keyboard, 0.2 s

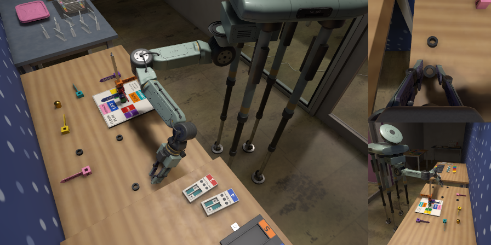R -116 917 499, -49 82 -30, -51 0 86, 30. Base. Camera 944, 0 76 65, 100 0 0

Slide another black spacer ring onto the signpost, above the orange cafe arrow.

> x10
